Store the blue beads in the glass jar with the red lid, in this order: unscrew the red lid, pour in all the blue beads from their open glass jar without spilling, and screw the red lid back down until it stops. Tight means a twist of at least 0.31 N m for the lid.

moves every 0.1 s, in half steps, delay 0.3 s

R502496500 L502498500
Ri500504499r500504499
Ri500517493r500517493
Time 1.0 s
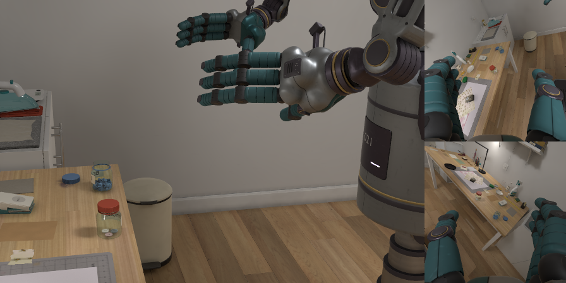C520 R503599730437531429423462551202t500381732i537616735m500616735r463616735e593467774 L526589566436540566577542549202t500620732i537383734m500383734r463383734e629455529

Ri500528487r500528487 L504496498
Ri500537478r500537478
R504496498i500527482r500527482
Ri500518486r500518486
Ri500510492r500510492
hold
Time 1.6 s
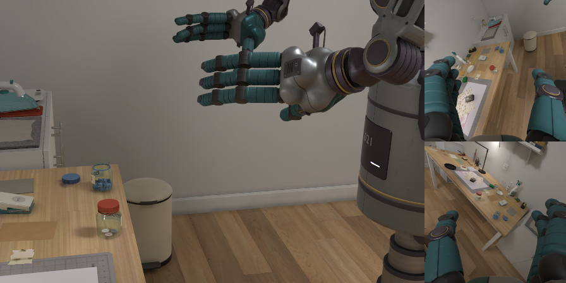C520 R503599730437531429423462551202t500381732i537651718m500616735r463651718e593466774 L526589566436541566577542549202t500620732i537383734m500383734r463383734e629455529

Rt500501500 Lt500499500i500501500m500501500r500501500
R499504490t500506500m500494500 L498500502500498498500t500494500i500506500m500506500r500506500
R493514475498500498500t500512500m500489500 L493504507498496496500t500488500i500512500m500512500r500512500
R482528454496502499500t500511500m500489500 L485508512495494495500t500489500i500512500m500512500r500512500
R474540437496504497500t500509499m500489499 L478512515493494493500t500491500i500511500m500511500r500511500
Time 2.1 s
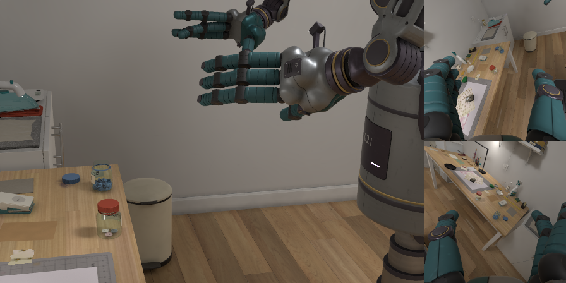C520 R503599729437531429423462551202t500381732i537665706m500616735r463665706e593467774 L526589566436541565577542549202t500619732i537384735m500384735r463384735e629455530

R469548425496504497500t500507499m500489499 L470514518491492489500t500493500i500511500m500511500r500511500
R468552421495506495500t500506500m500489500 L464518522488488485500t500494500i500511500m500511500r500511500
R468552417493506495500t500507500m500488500 L463518527486486486500t500494500i500511500m500511500r500511500
R470552417495504495500t500507500m500487500 L463520527486486486500t500493500i500511500m500511500r500511500
R468554417495504495500t500508500m500488500 L463522527486486486500t500492500i500511500m500511500r500511500
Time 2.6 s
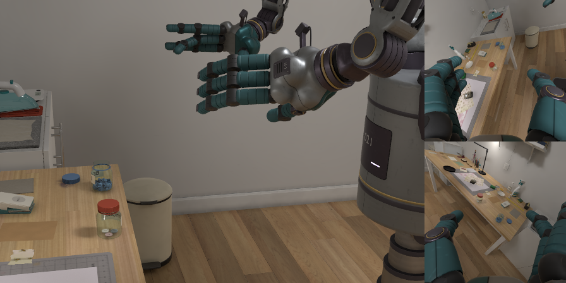C520 R496609714437529428423466554172t500397732i537665706m500597734r463665706e582478777 L520593570436549559577538551172t500604732i537403735m500403735r463403735e626453534

R468554417495506495500t500508500m500488500 L461522527486486486500t500491499i500511500m500511500r500511500
R468554417495506495500t500508499m500487500 L461522527486486484500t500491499i500511500m500511500r500511500
R468552417495506495500t500509499m500488500 L459520527486486484500t500490499i500512500m500512500r500512500
R468554417497506494500t500509500m500489500 L459520527486486486500t500490500i500512500m500512500r500512500
R467552415497504494500t500510500m500495500 L459522525486486486500t500489500i500512500m500512500r500512500
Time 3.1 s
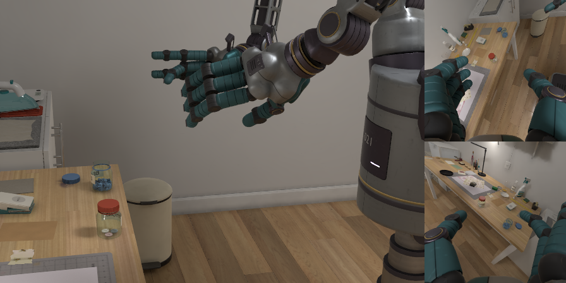C520 R487625691436527428424473559143t500407732i537665706m500578734r463665706e565497778 L508601577438564545576533557144t500592732i537420735m500420735r463420735e620451540

R468552417495504495500t500511500m500496500 L459520525486486486500t500489500i500512500m500512500r500512500
R468552417495506495500t500511500e444578471 L459520527486486486500t500489500i500512500m500512500r500512500
R468554417495506495500t500511500e447578466 L457520527486486486500t500489500i500512500m500512500r500512500e448520516
R468554417497506494500t500510500e449578460 L457520525486486486500t500490500i500505500m500505500r500505500e449534494
R467552415495506495500t500502500i500499501m500493500r500499501 L454518520486486488500t500488500i500505500m500505500r500505500e447538492
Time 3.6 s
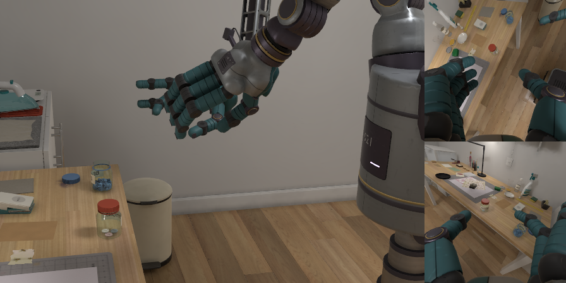C520 R477641669435525429424480562117t500421732i537665706m500566734r463665706e549519773 L496609584444578530573528562111t500578732i537439735m500439735r463439735e609452548

R467552415495506493500t500509500i500495504m500480498r500495504 L457522527488486483500t500488500
R466554420495504495500t500502500i500499500m500498500r500499500 L455520528488488485500t500488500
R464554422497504494500t500502500i500501499m500507500r500501499 L459518525489490489500t500499500
R467556431498506496500m500512501 L466516522489490491500t500494499i500505499m500505499r500505499
R468558439500504496500 L474512519491492493500t500497500i500501500m500501500r500501500
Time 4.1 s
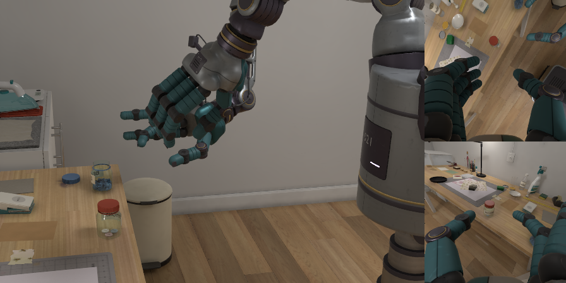C520 R467656646433524429426488566093t500432732i537661709m500553734r463661709e537541761 L485617591454588513568525568085t500562732i537448735m500448735r463448735e594461548

R468562454e480570454 L481508512493494495500t500495500
R467560462 L487506508496496499500t500495500i500501500m500501500r500501500
R474550471 L493502505498498500500t500498500i500499500m500499500r500499500
R481534480
R489520491
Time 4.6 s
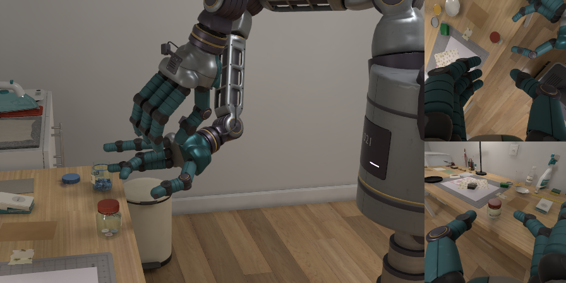C520 R457674630433523430427492567103t500433732i537664707m500564734r463664707e530561748 L477622596463593502565525572076t500555732i537450735m500450735r463450735e583467555

Li500499500m500499500r500499500
R502498498502502500500
hold
R502496498
hold
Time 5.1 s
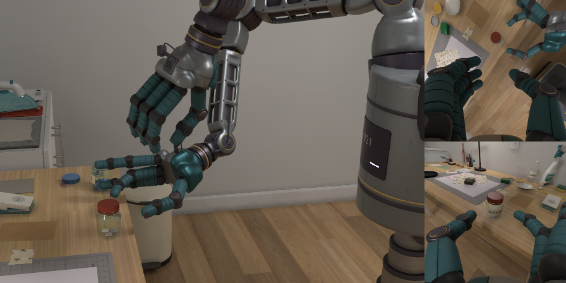C520 R454681626433524430427492568104t500433732i537664707m500564734r463664707e529566744 L476622596462593502565525572075t500553732i537450735m500450735r463450735e583467556

hold
R504492500 L504494498
hold
hold
hold
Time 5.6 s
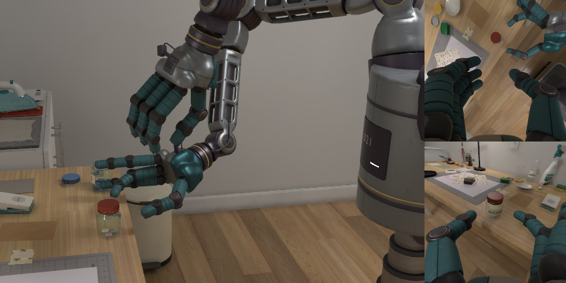C520 R454681626432524431427491568104t500433732i537664707m500564734r463664707e529565744 L476622596462593502565525572076t500553732i537450735m500450735r463450735e583467556

R490502487t500502500m500498500
R481508476t500505500m500495500
R471516463
R465520460t500505500m500495500
R463518458t500505500m500495500
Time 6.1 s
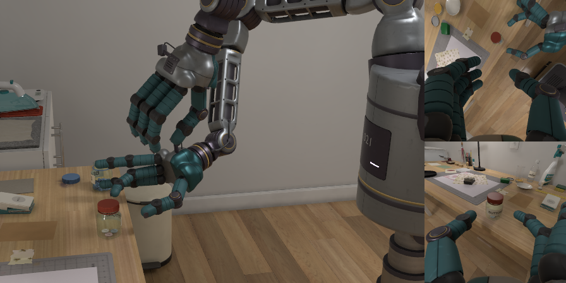C520 R452681624432524430427492568102t500433732i537664707m500564734r463664707e528567741 L476622596462593502565525572076t500553732i537450735m500450735r463450735e583467556

R467514464t500505500m500495500
R477510473t500503500 L504496500
R484504482t500511498i500495504m500484497r500495504
R493500491t500503500i500499500m500496500r500499500
Rt500500501i500501499m500503500r500501499
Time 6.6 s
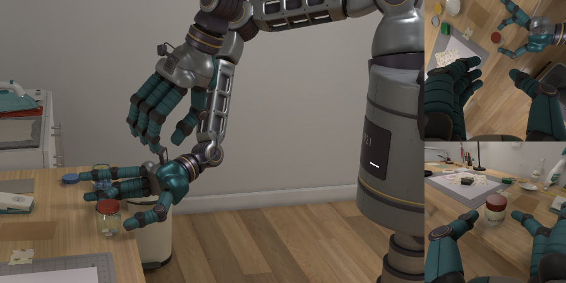C520 R443687613433523430427492567088t500440732i537664707m500556735r463664707e526574731 L476622596462593502565525572076t500553732i537450735m500450735r463450735e583466556

Rt500497501
R502496500500502500500
hold
Rm500500501
hold
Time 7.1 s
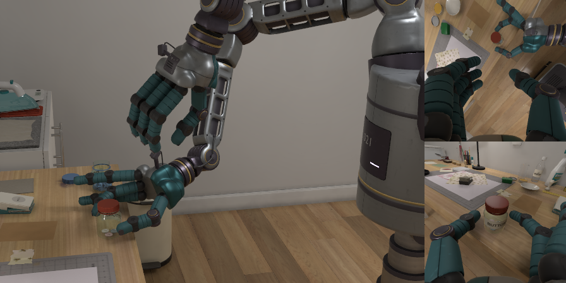C520 R441688612432524431427491568083t500443732i537664707m500554734r463664707e525574730 L476622596462593502565525572076t500553732i537450735m500450735r463450735e583466556

hold
Rt500506500m500495500
Rt500512500m500490500
Rt500512500m500488500
Rt500513500m500487500
Rt500513500m500487500
Rt500504499i500499501m500493498r500499501
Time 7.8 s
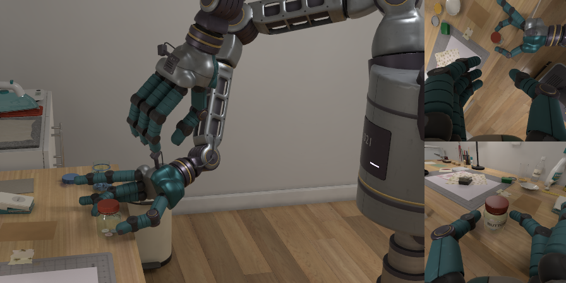C520 R441688612432524431428492568070t500450732i537664707m500548735r463664707e526574730 L476622596462593502565525572076t500553732i537450735m500450735r463450735e583466556

Rt500513495i500492507m500477492r500492507
Rt500523491i500490508m500461485r500490508
R502486500t500527491i500490508m500459485r500490508e500498502 L500498502502496500500
R502470500t500528491i500490508m500458485r500490508e499486506 L497498504504490500500
R502452500i500490507r500490507e497470512 L493500507506482499500
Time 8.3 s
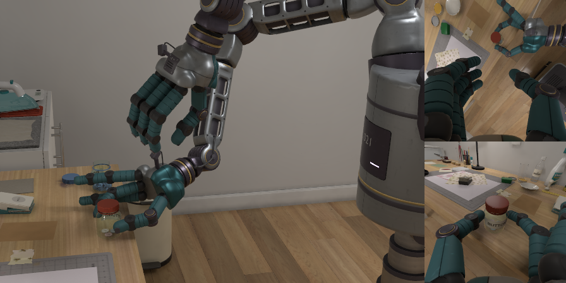C520 R441688612432524431428492568058t500456732i537660710m500542734r463660710e526574730 L476622596462593502565525572076t500553732i537450735m500450735r463450735e583466556

R504438498i500489507r500489507 L489502511510476501500
R508434499501500510500i500489507r500489507 L486504514512470501500
R516440496501498522500i500489506r500489506 L481504512512468501500
R522452495499500528500i500489506r500489506 L482506514512468501500
R522460497500500532500i500490505r500490505 L482506514512468501500e475512529
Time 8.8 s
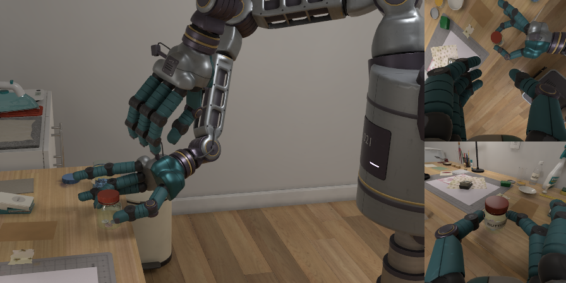C520 R441677612431524431428491569057t500457732i537643722m500542734r463643722e525565733 L473623598463593502553520583076t500553732i537450735m500450735r463450735e580468559

R522468497500500532500i500490505r500490505 L482504514512466501500
R520474498498500531500 L482504516512466503500
R516478496497500525500 L482504514512468503500
R512482497498500516500 L482504514512468503500
R508488497499500510500 L483504512514468500500
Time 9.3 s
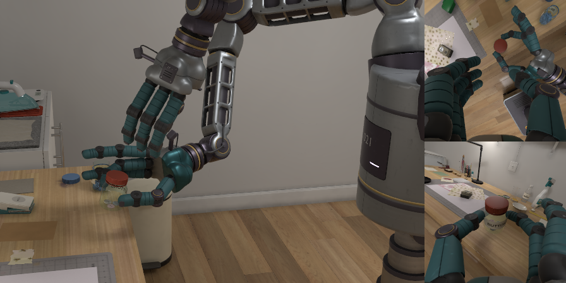C520 R446666611427507432433471568057t500457732i537627731m500542734r463627731e526569733 L467625602464593501523508597076t500553732i537450735m500450735r463450735e575470566

L484504514514468500500
R502496500 L483504512512470501500
L486504514510472501500
L487502510508476503500
L491498507506484503500
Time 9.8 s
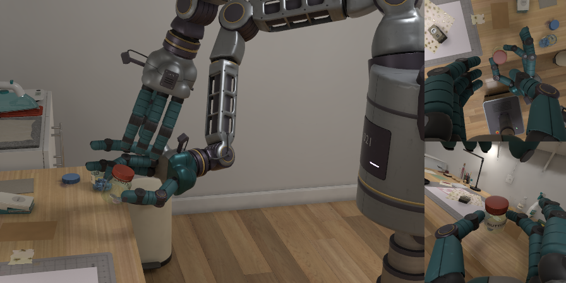C520 R448663611427498432437464569057t500457732i537625732m500542734r463625732e526572732 L462627606464593502491495599076t500553732i537450735m500450735r463450735e570473570

L498498502504492501500
hold
hold
L500502500490520501500e490514501
L498510500482544502500
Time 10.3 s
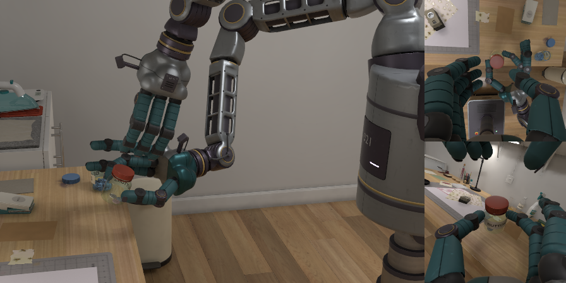C520 R448663611427498432437464569057t500457732i537625732m500542734r463625732e526572732 L459629608463593502475488596076t500553732i537450735m500450735r463450735e569474573

L496516500476564501500e481534476
L494518499470576502500e480538470
L492518503470582502500e480542468
L494522501470582502500
L492520501470582502500
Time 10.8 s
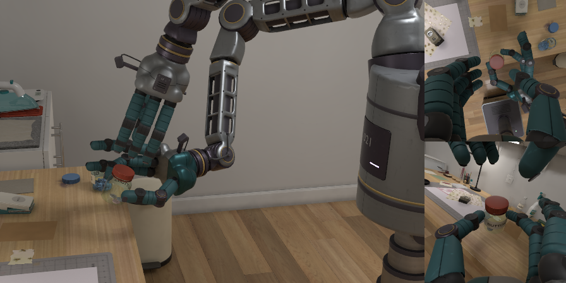C520 R448663611427498432437464569057t500457732i537625732m500542734r463625732e526572732 L458632609463593501513503599076t500553732i537450735m500450735r463450735e566479570

L492518501470582502500
L494520501470582502500
L494520501472578503500e484540482
L496514500476562503500e487532490
L496508502482544502500e489528491
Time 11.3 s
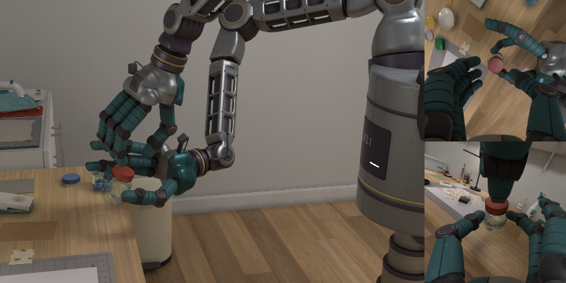C520 R448663611427498432437464569057t500457732i537625732m500542734r463625732e526572732 L455638609464593503579529554076t500553732i537450735m500450735r463450735e563489561

L500504502492522501500e491520495
hold
hold
hold
hold
